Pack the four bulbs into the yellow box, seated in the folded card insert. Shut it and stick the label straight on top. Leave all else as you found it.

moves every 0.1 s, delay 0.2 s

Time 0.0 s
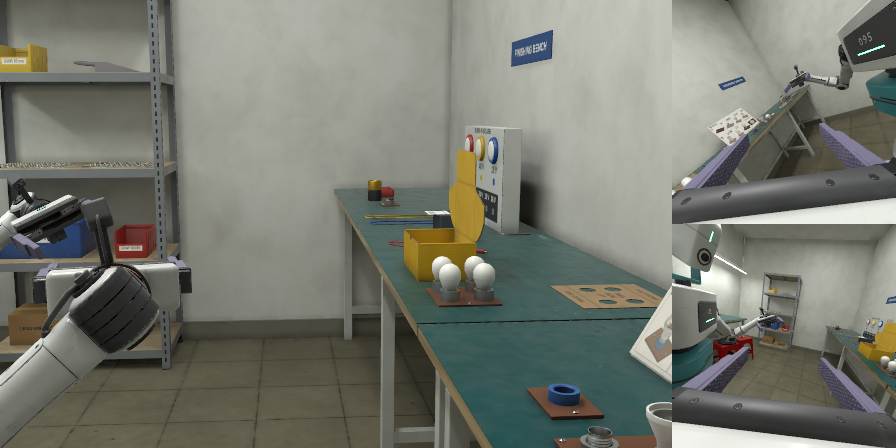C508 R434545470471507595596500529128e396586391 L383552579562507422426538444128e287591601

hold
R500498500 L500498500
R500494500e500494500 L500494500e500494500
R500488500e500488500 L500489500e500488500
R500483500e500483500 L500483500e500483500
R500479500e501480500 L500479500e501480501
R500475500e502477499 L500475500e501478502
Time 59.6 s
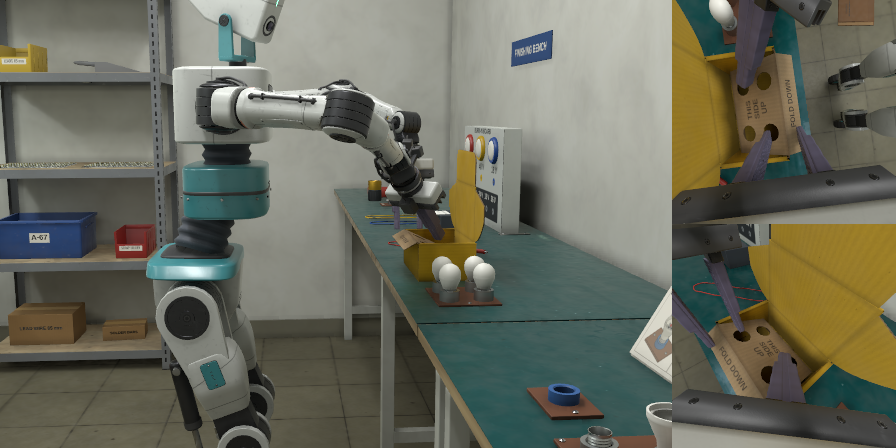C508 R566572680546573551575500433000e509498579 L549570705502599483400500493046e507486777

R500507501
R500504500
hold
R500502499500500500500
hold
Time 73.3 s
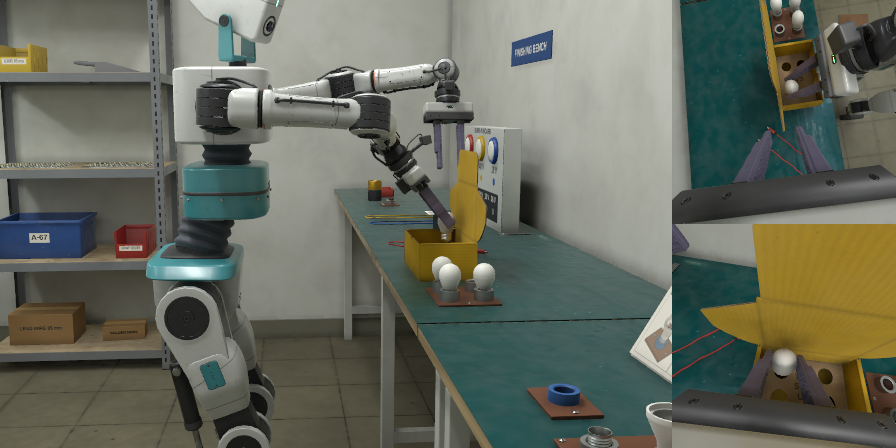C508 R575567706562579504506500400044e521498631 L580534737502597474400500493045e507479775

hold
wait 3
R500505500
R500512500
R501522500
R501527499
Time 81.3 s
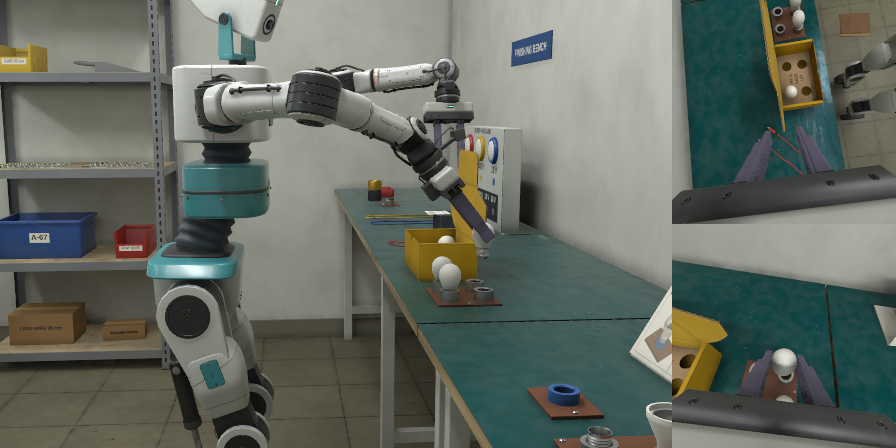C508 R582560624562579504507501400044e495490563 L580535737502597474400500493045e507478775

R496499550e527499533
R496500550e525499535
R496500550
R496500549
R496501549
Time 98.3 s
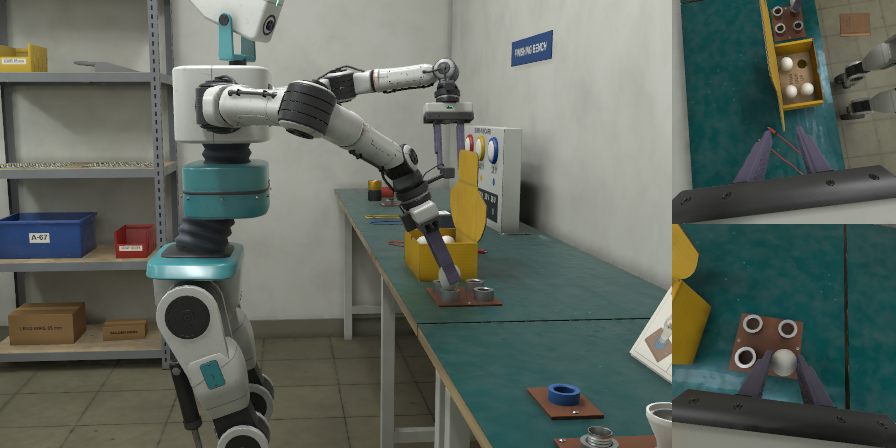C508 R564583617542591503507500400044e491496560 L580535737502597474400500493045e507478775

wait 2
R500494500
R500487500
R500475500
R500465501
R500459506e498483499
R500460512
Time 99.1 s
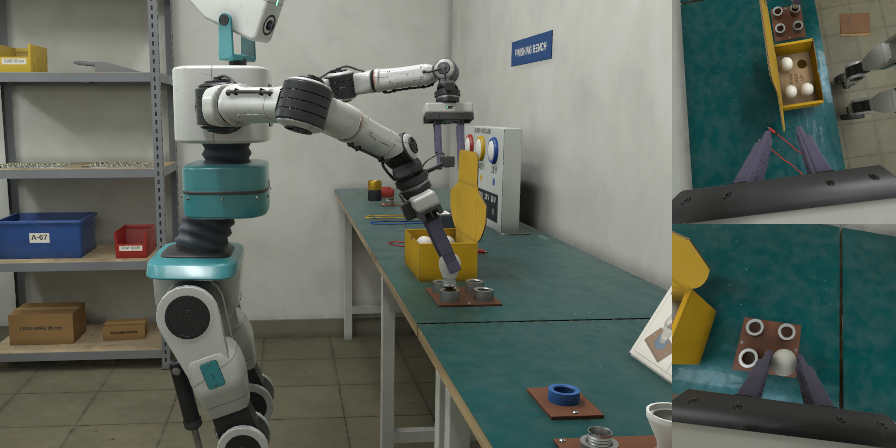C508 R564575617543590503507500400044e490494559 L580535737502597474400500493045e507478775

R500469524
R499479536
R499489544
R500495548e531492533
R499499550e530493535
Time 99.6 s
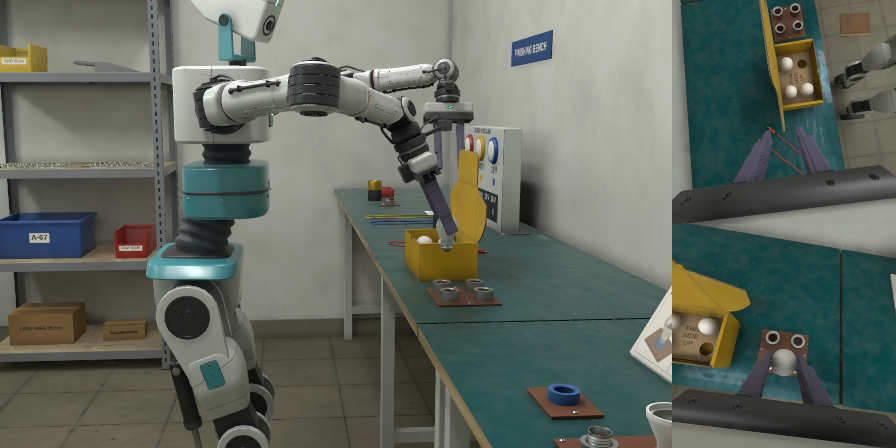C508 R563558630542591503507500400044e495487563 L580535737502597474400500493045e507479775

R499500550e528495538
R499501550
R499500550
R498501549
R499504546
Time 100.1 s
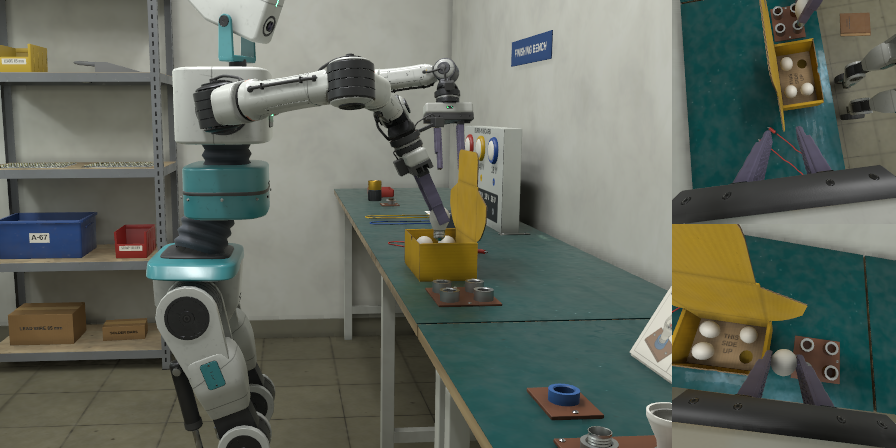C508 R563558657542591502506500400044e510484583 L580535737502597474400500493045e507479775

R499513539
R499520529
R500521517
R500517508
R500510503e501502504
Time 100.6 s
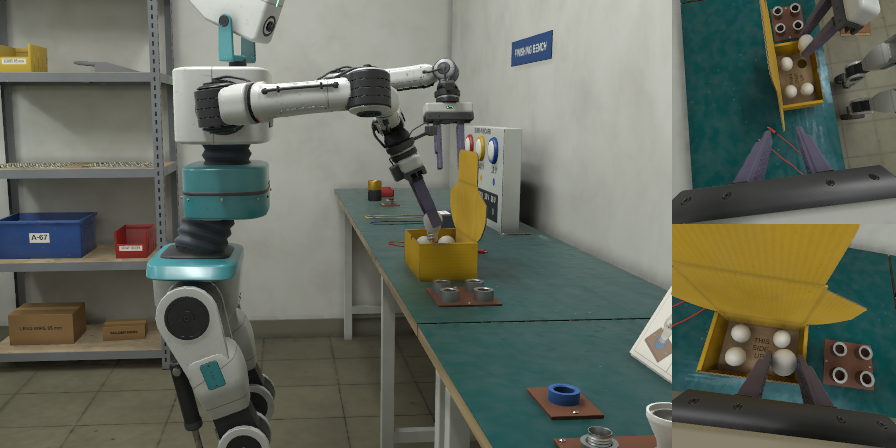C508 R563564677542591502506500400044e519487603 L580535737502597474400500493045e507479775

hold
R500499500
hold
hold
hold
R500506500 L501506498500500500496
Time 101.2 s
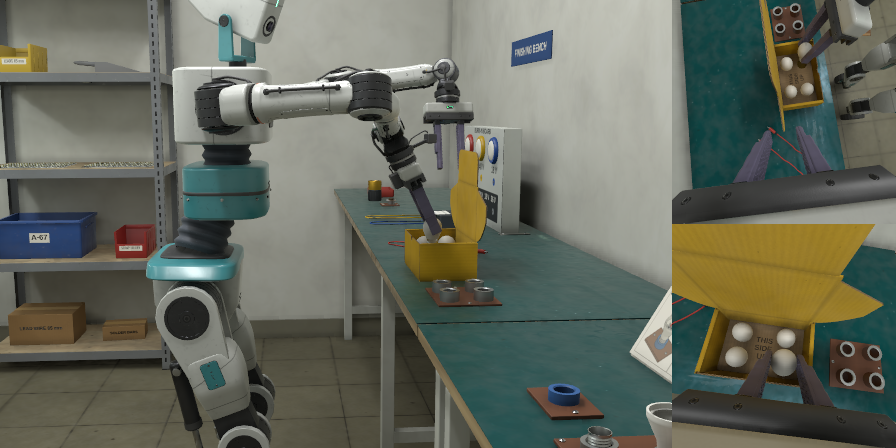C508 R563568679542591503507500400044e520489605 L580535737502597474400500493045e507479775

R500513500 L501514496500500500488
R501522500 L502524493500500501500
R501527500 L503530492500500501483
R501526499 L502531491
R500521500 L501526493
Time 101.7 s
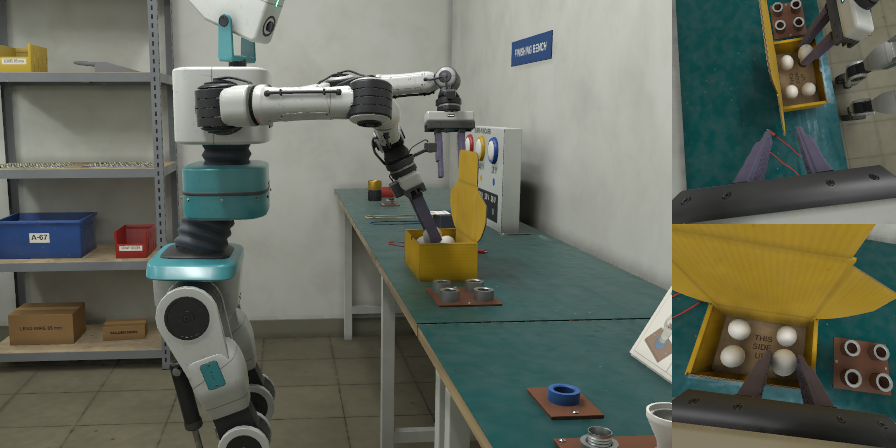C508 R563574679542591503506500400044e520492606 L581542735501597474400499493034e508481774

R500513500 L500518495
R500507500 L500511497
hold
R500501500 L500501500
R500501500500500500510 L500500500500500500472
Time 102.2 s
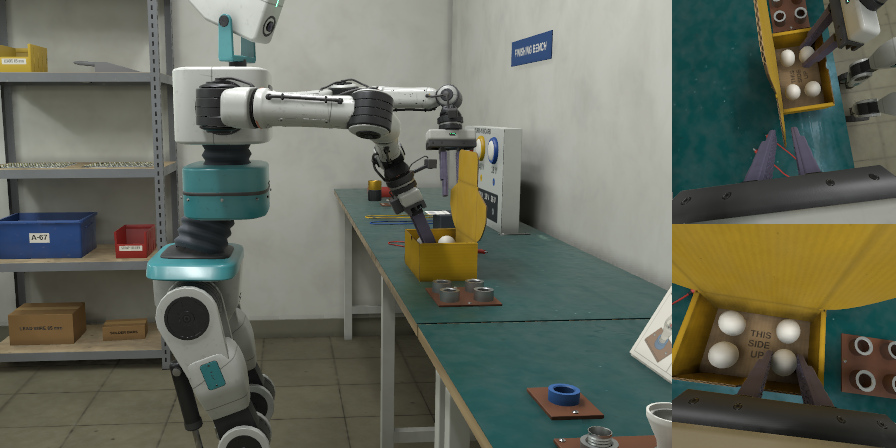C508 R563583679542591503507500400044e520498607 L581553732501597474400499493028e509487773

hold
hold
hold
hold
hold
hold
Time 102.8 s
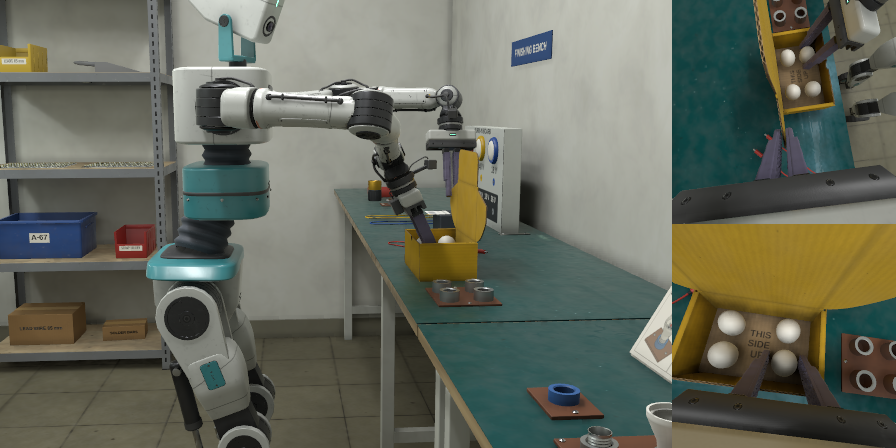C508 R563583679542591503507500400054e520498607 L581553732501597474400499493009e509487773

hold
R499492500
R497482500500500500496
R495469500
R494458501500500499484e499475497
R495452505500498497500e498471497
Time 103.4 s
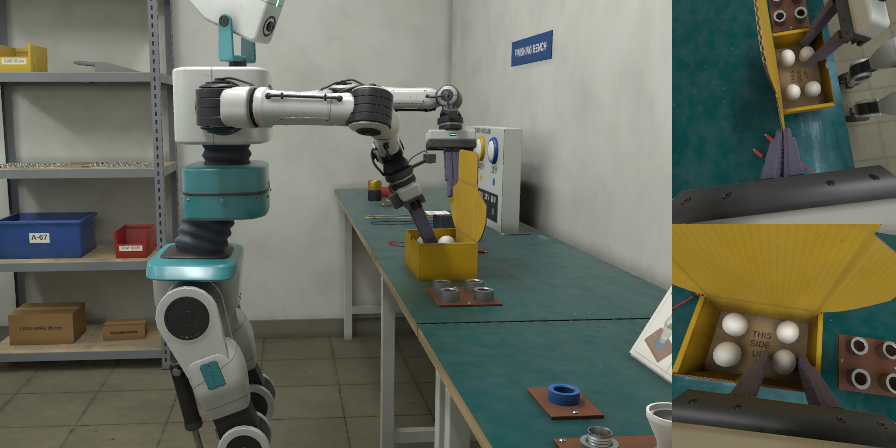C508 R562578678542591503507500400054e520496606 L581553732501597474400499493002e509487773

R496449510501496496474e497472498
R497449514501495494500e497475502
R498449517501494492489e497476505 L500500500
R497450519501493491500e496476505
R497450519501493491493e495475504
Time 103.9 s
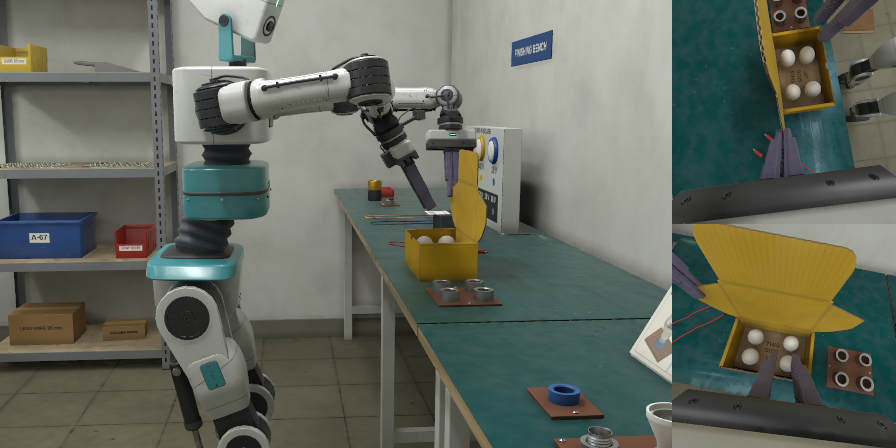C508 R560554682548587506512501401027e519482605 L581553732501597474400499493002e509487773

R499450520502493492500e495477505
R502450519502493493493e494478506
R510453517501495494500
R519457516
R527462515500499499500
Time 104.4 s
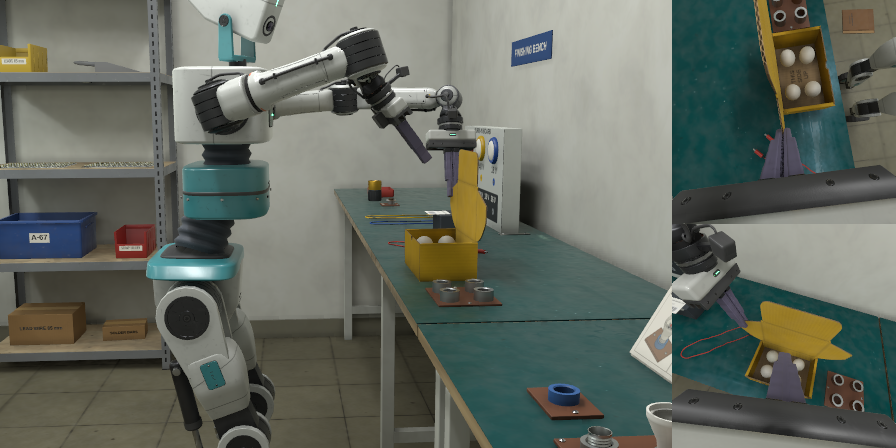C508 R560523694560578516526500403000e516469607 L581553732501597474400499493002e509487773

R534469513
R541481511
R544494509
R542508508
R537517506
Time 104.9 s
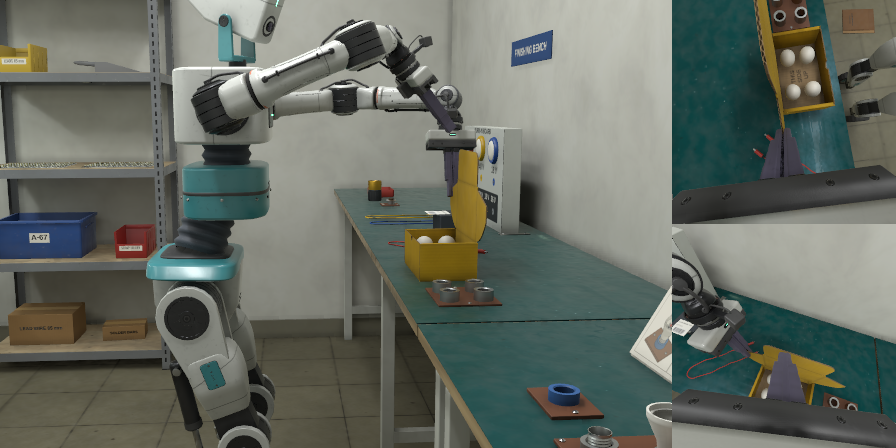C508 R577507701561577517527500404000e516464616 L581553732501597474400499493002e509487773

R526519503
R514516501
R505510500
hold
hold
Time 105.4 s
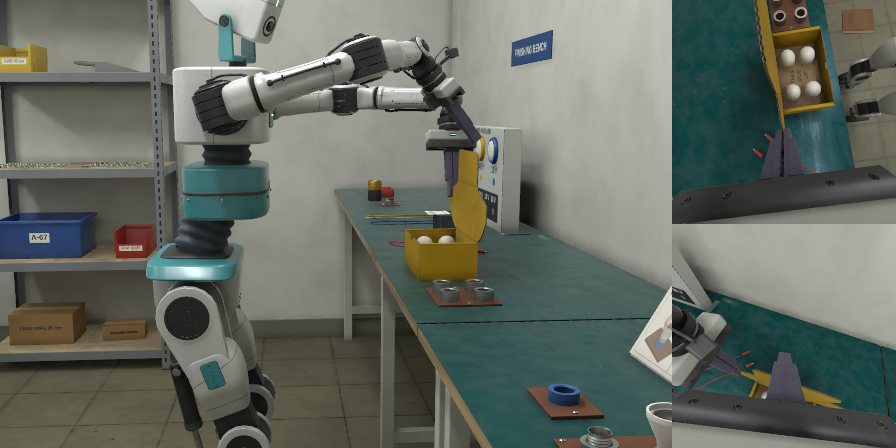C508 R591515703561577517527500404000e518471624 L581553732501597474400499493002e509487773

R500500500
R497502500
R483510499
R469518498
R468518497
R473518498
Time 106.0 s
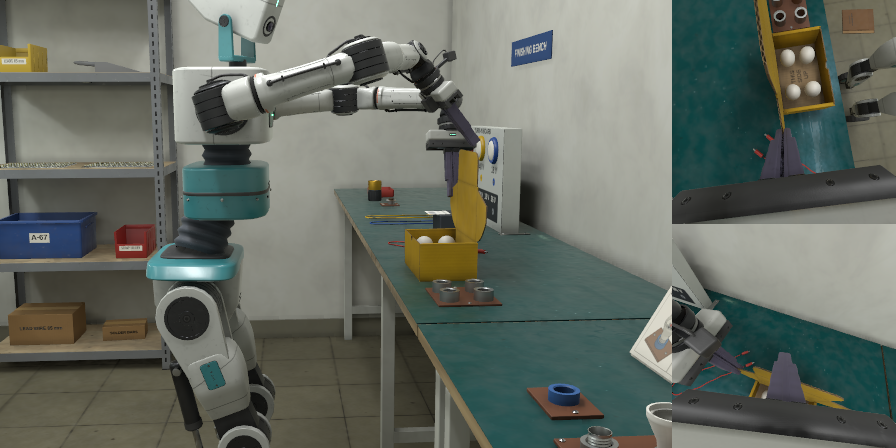C508 R588517703562577517527500404000e518471622 L581553732501597474400499493002e509487773

R478524498
R482529498e501505496
R486533499499500502500
R489527500
R491526500
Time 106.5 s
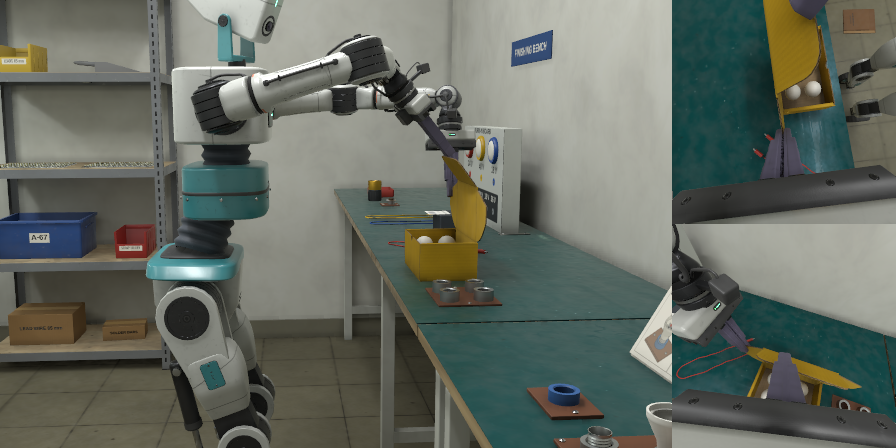C508 R574525702563576518527500404000e518472616 L581553732502597474400500493002e509487773

R494525500
R497525500
R500524500
R502519500
R502513500
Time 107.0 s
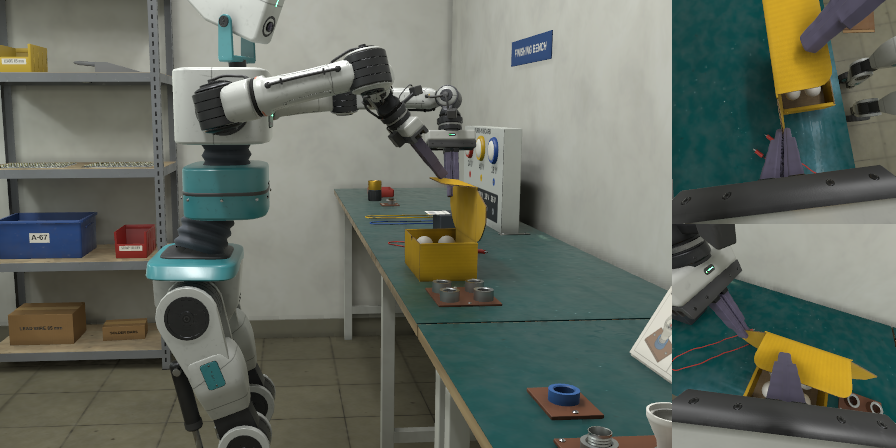C508 R570538701563576517527500404000e520477616 L581553732501597474400500494002e509487773

R502500500
R501487499500500501512
R502472494
R504463486500500500521e494480486
R506463476e492480477
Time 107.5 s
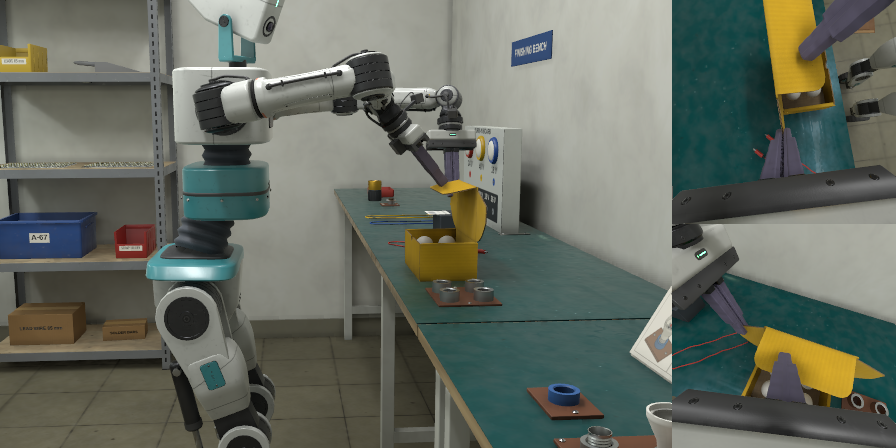C508 R571540701562576518527500404000e520479616 L581553732501597474400500493002e509487773

R508468468499498500500
R508477468498494501500
R507485472497491502505
R505494479496487503500
R504499483495484504500
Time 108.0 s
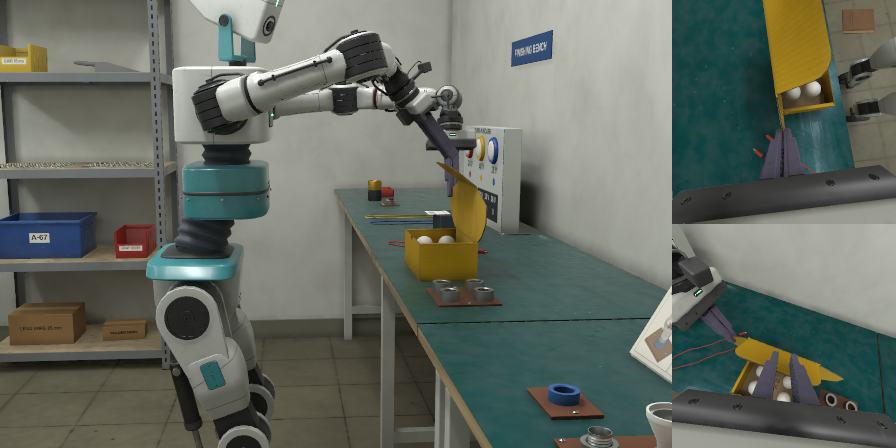C508 R574522688561577519531499405021e516471602 L581553732501597474400500493002e509487773

R504502483495482504500
R504502483495482504505
R503502484495482504500
R503502484495482503500
R503501483495482503500
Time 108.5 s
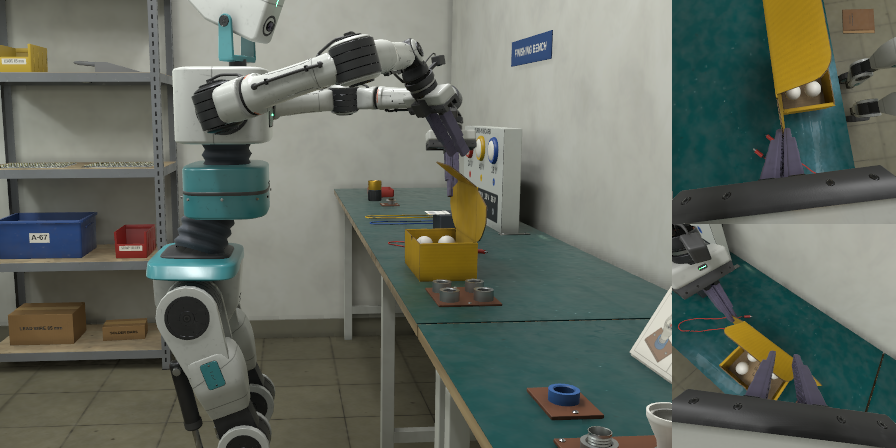C508 R576521678548583529558495418031e512473591 L581553732501597474400499493002e509487773

R503501482494482504505
R502502483494482504500
R502502484495482503500
R503502482495482503500
R503501482494482503504
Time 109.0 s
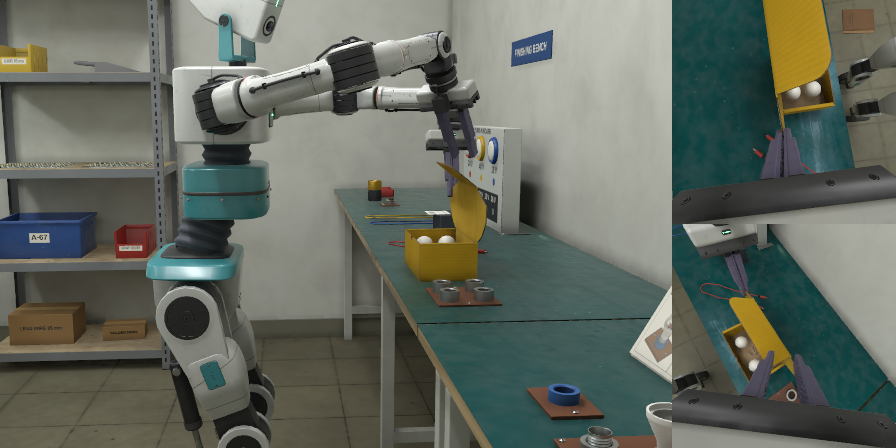C508 R578522669532589534582493443036e512477587 L581553732501597474400499493002e509487773

R502501483494482503500
R502502482494482504503
R503502481495482504500
R503501482495482503500
R504503482494483503500
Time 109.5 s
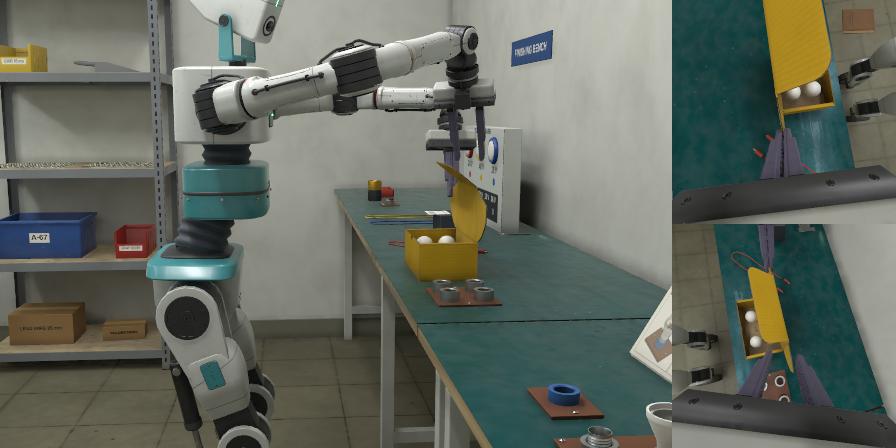C508 R579523659514593533596495474043e513478591 L581553732501597474400500493002e509487773

R506507484495484503500
R510517488496489502500
R514525493497493501500
R514524497
R511518500
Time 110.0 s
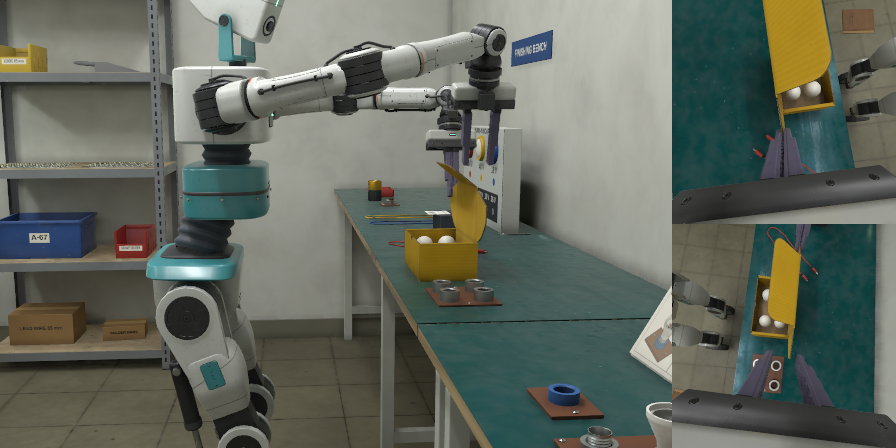C508 R582527650499596527600500503043e517479600 L581553732501597474400500493002e509487773

R506509500
R502503500
hold
hold
R500506502500500500497
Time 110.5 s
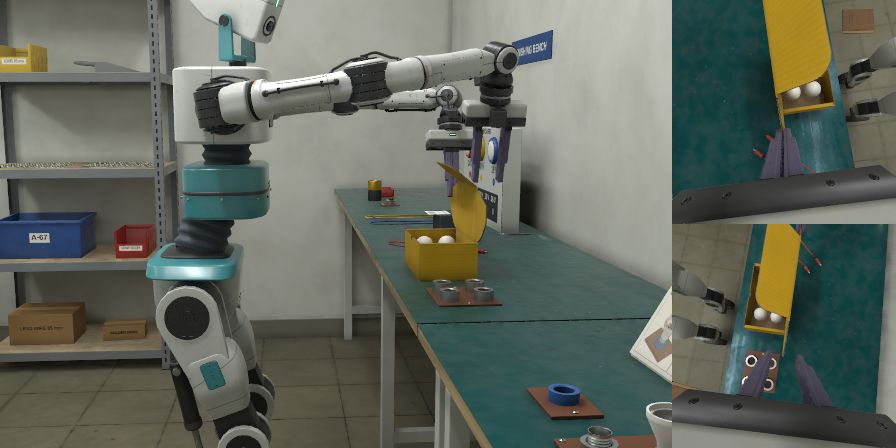C508 R587535650498597526600500506043e519482605 L581553732501597474400499493002e509487773

R500514504500500500490
R500524506500500501500
R500530508500500501485
R500531508
R500526507
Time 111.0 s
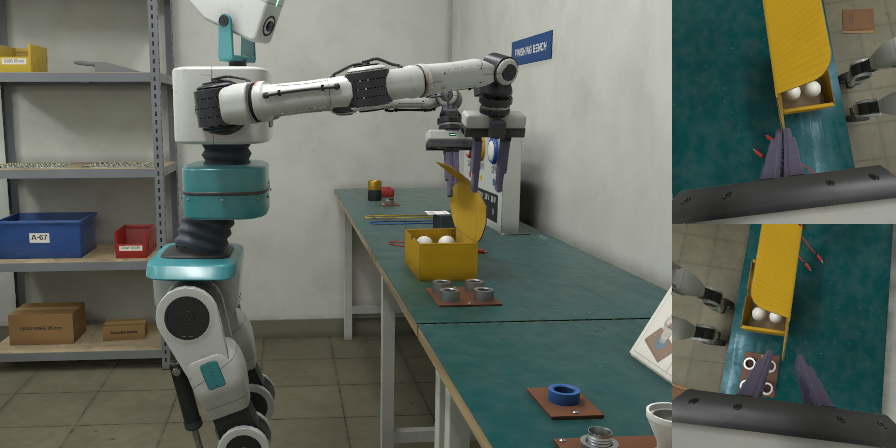C508 R587542652497597526600501506040e520485606 L581553732501597474400499493002e509487773

R500518505
R500511503
hold
R500501500
R500500500500500500472
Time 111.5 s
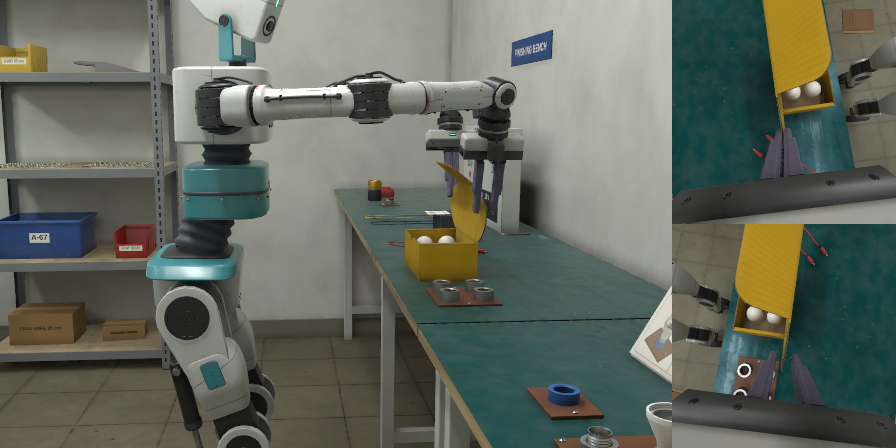C508 R587553654497597526600501506028e520491607 L581553732501597474400499493002e509487773

hold
hold
hold
hold
hold
R500500500500501500500 L499500500500499500500
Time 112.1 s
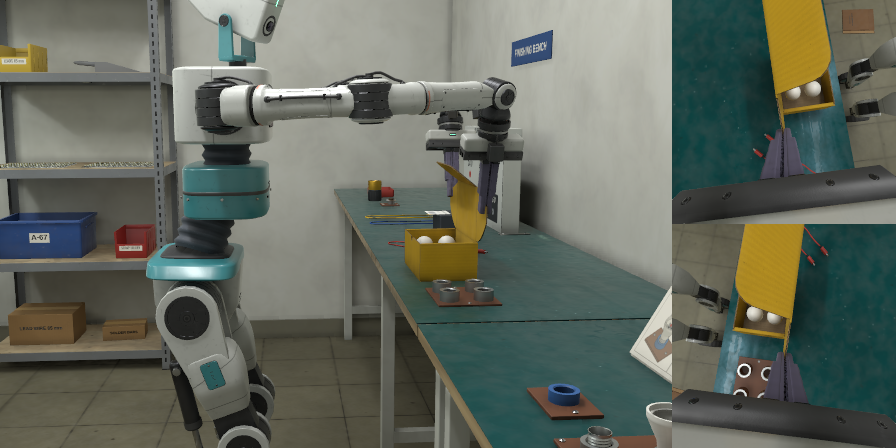C508 R587553655497597526600501507002e520491607 L581553732501597474400499493002e509487773

R496500500500508500500 L496500499500493500500
R492500500500515499500 L493500499500486499500
R490500501500518499500 L491500498500482499500
R490500501500518500500e492495478 L490500497500481499500
R491500502500518500500 L491500497500482500500
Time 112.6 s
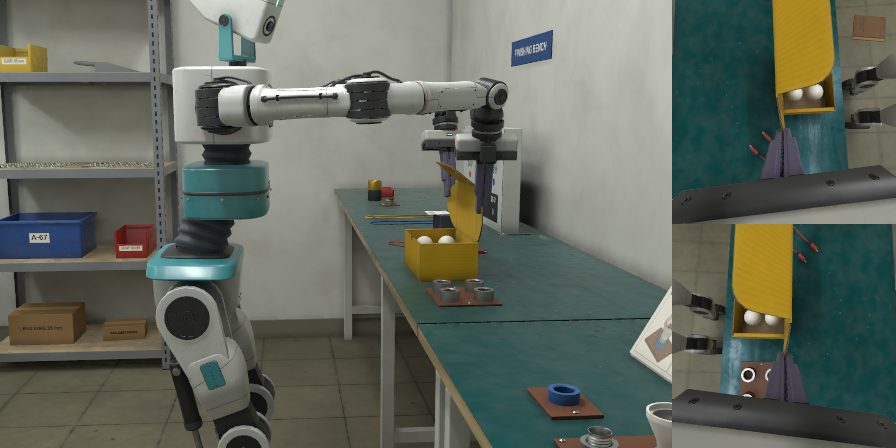C508 R585553654501597526600500495002e519491601 L580553731504597475401500483002e507486777

R490500503500519500500 L491500496500482500500e491490511
R490500503501519500500 L491500496500481500500e492489509
R491500504501518500500 L491500495500481500500e493493508
R491500504500518500500 L492500495500482500500e496496505
R491500505500519500500 L493501494499482500500e496495504
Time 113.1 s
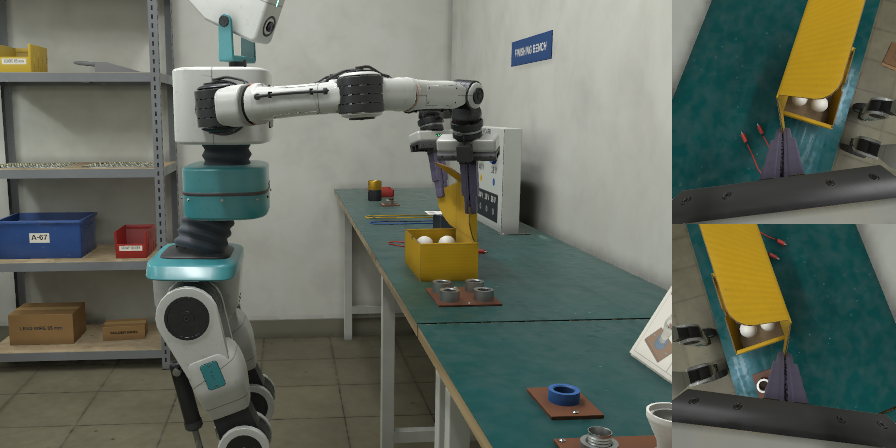C508 R579553656513596524591498458002e515489591 L574553729516596478415502447002e502482785

R492500506501519500500 L493501493500481500500e497492501
R492500506501518500500 L493500493500481500500
R493500507501518500500 L493500493500482500500
R493500507501518500500 L494501492500482500500
R493501507501518500500 L494501492499481500500
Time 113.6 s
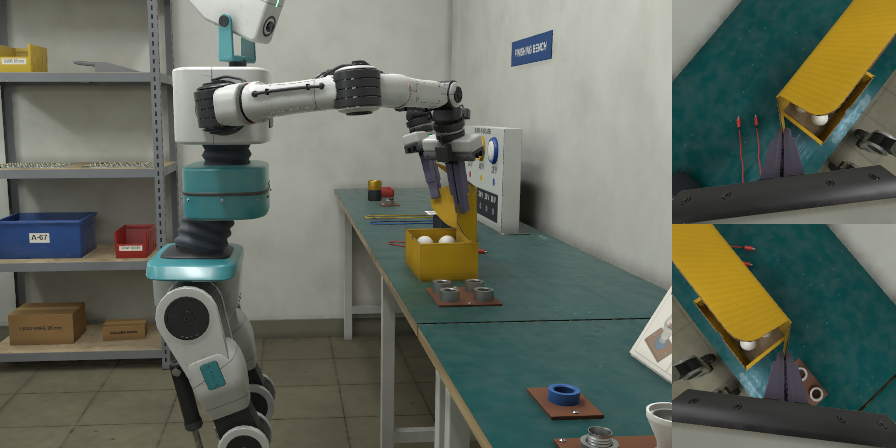C508 R575553659521596519571498430002e514487588 L570553726524596485439502421002e500479787

R494501508501518500500 L495501491499481500500
R495500508501518500500 L496501491499482500500
R495500508501518499500 L496501491499482500500
R496500509501519499500 L497501491500482500500
R496500510501519499500 L497500491500482500500
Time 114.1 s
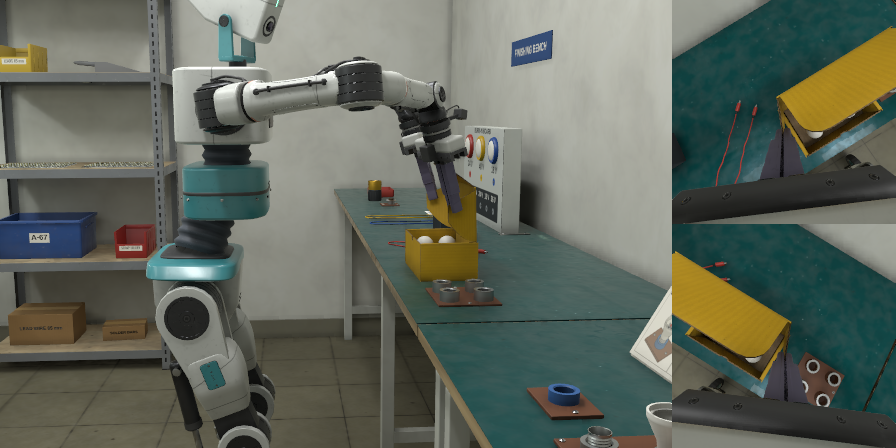C508 R572553663527596511543499410002e514484590 L568553721529595493470502405002e501476784

R497500510501518500500 L498501491499482500500
R498501509501517499500e504494514 L498501491499482499500
R497502509501517498500 L498502491499483498500
R496502508502516496500 L497503492499484496500e505493486
R494505506502512492500 L496505493500488492500
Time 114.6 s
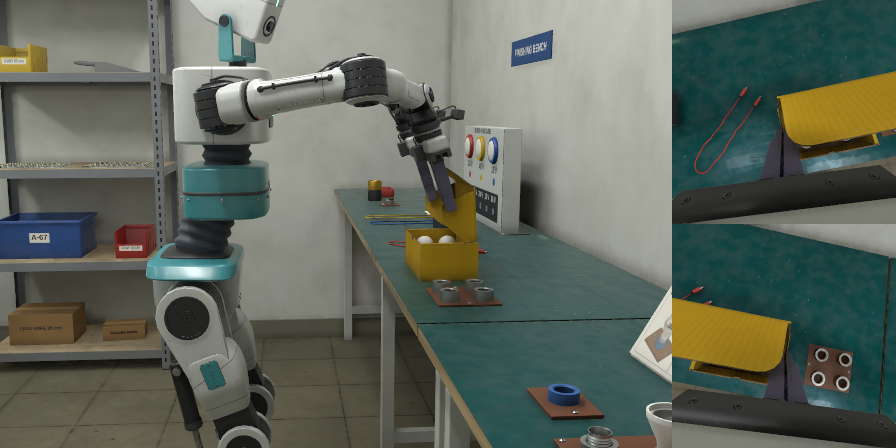C508 R570554668532595503509500400002e517482597 L566554717532595502504501400002e504473777

R493507503502507488500 L493507496500492488500
R491510501501504485500 L491510498501496485500
R490512499501501483500 L490512499501499483500
R490514498500498483500 L490514501502501483500
R491514497499497483500 L491514502503503484500
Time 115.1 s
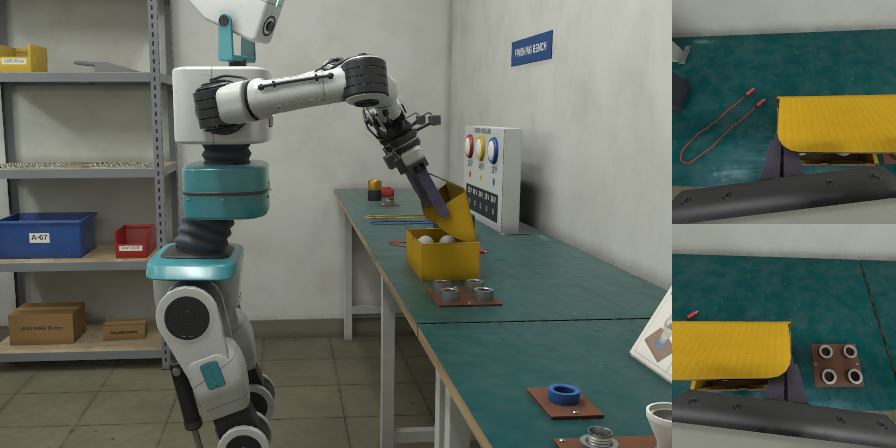C508 R567557670552586500493504400002e517482599 L563557714552585508520497402002e505471774

R493514497499497484500 L493514502503503485500
R495514497499497484500 L494514502503503485500
R496514497499497485500e503517508 L495514502503502486500e509519489
R496513498499498486500 L496512501503502487500e509519486
R497507499500499492500 L497507500502501492500e506513491
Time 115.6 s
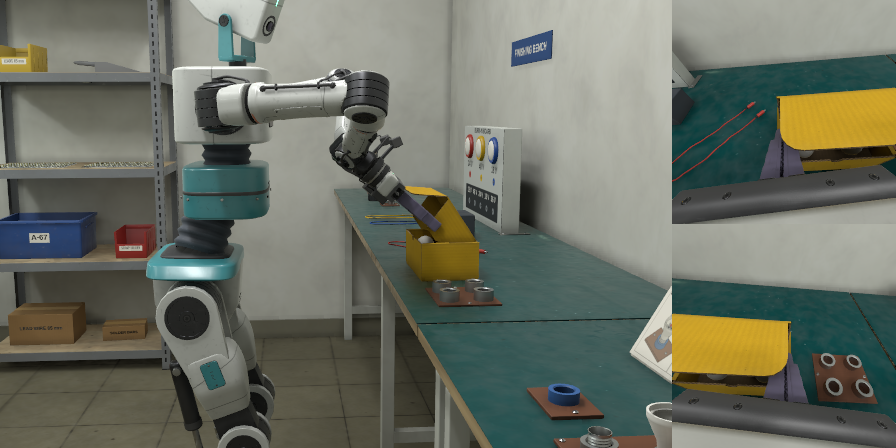C508 R562564668577564504501504400002e518490597 L559565715577564507512496401002e508479773

R499503500500500498500 Le502504497
hold
R500500500
R500500500500501500518
hold
